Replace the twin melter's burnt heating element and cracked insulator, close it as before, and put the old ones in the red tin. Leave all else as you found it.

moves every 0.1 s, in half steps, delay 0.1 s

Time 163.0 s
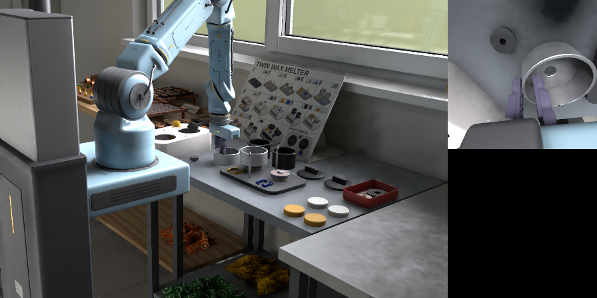C517 R498633677500600500563500422014e490505650

hold
hold
hold
hold
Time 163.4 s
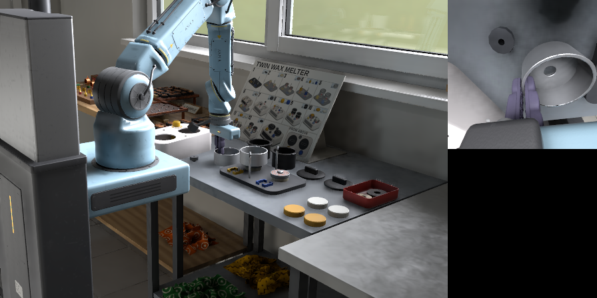C517 R498633676500600500562500422004e490505650

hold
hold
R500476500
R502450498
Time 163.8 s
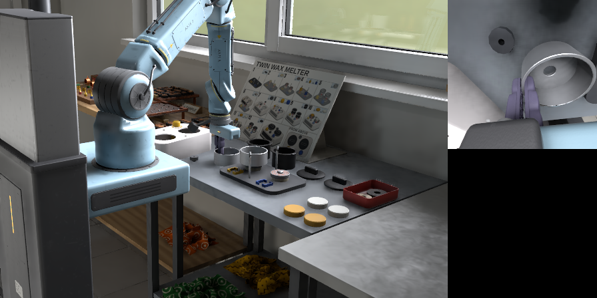C517 R498632676500600500562500422003e490504649

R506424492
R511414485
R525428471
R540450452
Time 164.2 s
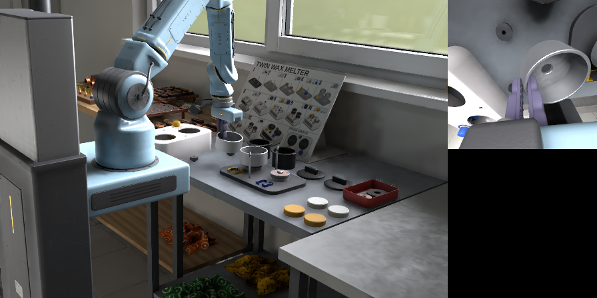C517 R500617674500600500563500422009e488495640

R553470435
R561478425
R566480419
R564482421
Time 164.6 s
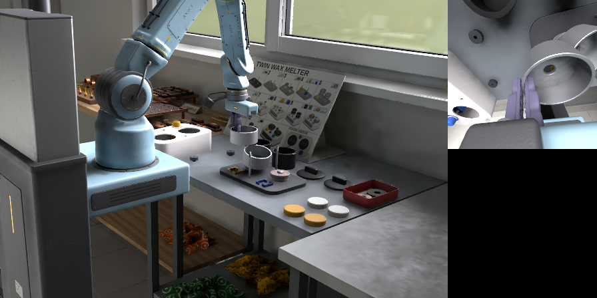C517 R511610659500600500562500422004e492489625

R564488423
R564494423
R563498425e529504441
R559506427e531508444
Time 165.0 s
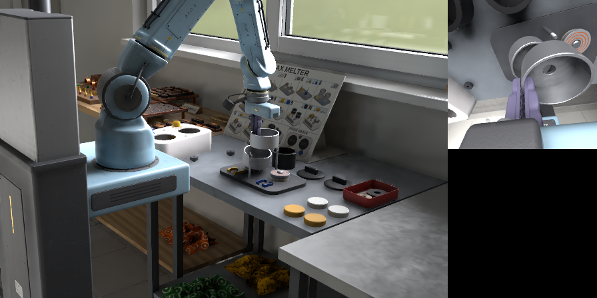C517 R525608642499600500563501422003e498487611

R547528444e535520468
R532548462e538532494
R517554483e535534512
R506546494e527528521
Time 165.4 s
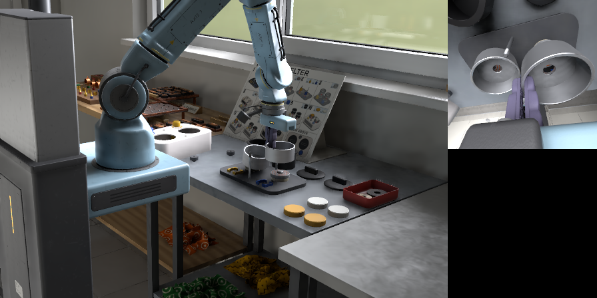C517 R534617631499600500563501422003e508493604

R500536500e517522521
R498524500e511516518
R500512500e504508510
Re502502504
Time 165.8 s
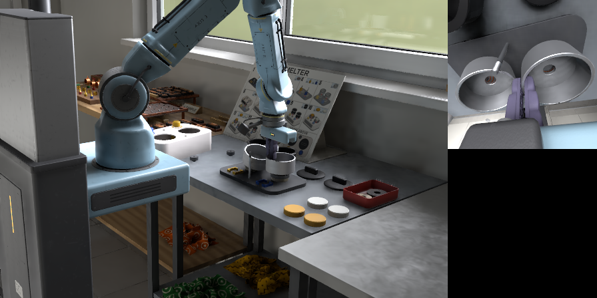C517 R534622631500600500563501422003e511497607

hold
hold
hold
R498500500500498498500
